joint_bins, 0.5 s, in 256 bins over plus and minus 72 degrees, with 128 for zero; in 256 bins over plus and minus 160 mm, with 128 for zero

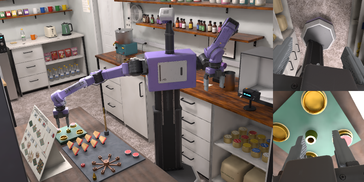R joints 120 117 61 70 -71 -102 -14, 204 -766 91, -1 0 -100, 3 -100 0, 51. L joints 166 28 29 113 -9 -84 77, 424 183 358, 0 0 -100, 25 -97 0, 94. Torso joints 830. Base. Camera 1908 -370 987, -92 6 -38, 9 99 -7

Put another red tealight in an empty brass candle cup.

123 126 123 162 128 130 159 138 128 128 128 128 128 128 128 255 128 128 128 128
